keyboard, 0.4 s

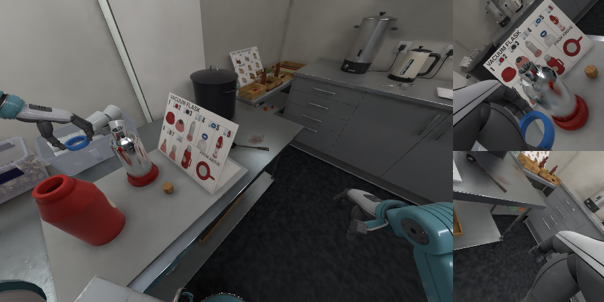R 347 452 202, 0 100 0, 25 0 97, 96, tips 15 -12 123, 21 106 124, 4 106 125. L -493 322 392, 0 100 0, -73 0 -69, 54, tips 15 -11 124, 21 -80 125, 4 -81 125. Base. Head 14 43. Camera 574, 0 68 73, 100 0 0

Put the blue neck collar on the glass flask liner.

L> d76 r52 w28 q1 x14
